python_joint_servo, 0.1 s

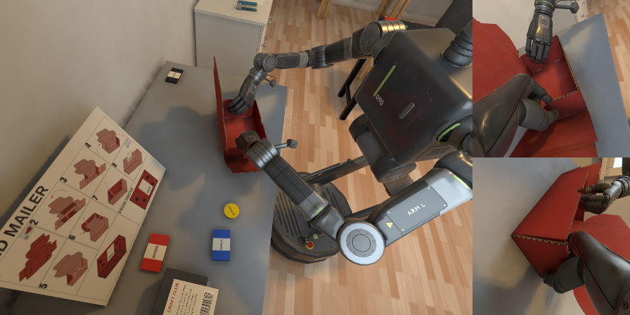R joints 0 47 -2 110 73 -51 -94, 459 -307 796, 70 -9 -71, 7 100 -5, 20, tips 15 32 123, 21 68 125, 4 65 125, -12 64 122, -28 66 109. L joints 60 19 -71 86 84 -55 -27, 432 -76 807, -12 -16 -98, -13 98 -14, 0, tips 15 -41 123, 17 -52 125, 6 -45 63, -10 -43 56, -22 -42 51. Torso joints 267. Base. Camera 651 392 1503, -19 -53 -83, -98 19 10
right.servo_j([-0.001, 0.822, -0.041, 1.918, 1.281, -0.889, -1.641])
right.gripper.move(0.020)
right.move_thumb(0.015, 0.032, 0.123)
right.move_index(0.021, 0.068, 0.125)
right.move_middle(0.004, 0.065, 0.125)
right.move_ring(-0.012, 0.064, 0.122)
right.move_little(-0.028, 0.066, 0.109)
left.servo_j([1.040, 0.340, -1.243, 1.505, 1.475, -0.957, -0.478])
left.gripper.move(0.000)
left.move_thumb(0.015, -0.041, 0.123)
left.move_index(0.017, -0.052, 0.125)
left.move_middle(0.006, -0.045, 0.063)
left.move_ring(-0.010, -0.043, 0.056)
left.move_little(-0.022, -0.042, 0.051)
torso.move(0.267)
base.move(0.000, 0.000, 0.000)

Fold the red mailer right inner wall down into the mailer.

right.servo_j([0.001, 0.831, -0.016, 1.853, 1.447, -0.907, -1.786])
right.gripper.move(0.004)
right.move_thumb(0.018, 0.046, 0.119)
right.move_index(0.021, 0.056, 0.123)
right.move_middle(0.004, 0.060, 0.124)
right.move_ring(-0.012, 0.062, 0.122)
right.move_little(-0.027, 0.064, 0.109)
left.servo_j([1.038, 0.339, -1.244, 1.503, 1.473, -0.957, -0.480])
left.move_thumb(0.018, -0.066, 0.111)
left.move_index(0.022, -0.027, 0.111)
left.move_middle(0.006, -0.044, 0.063)
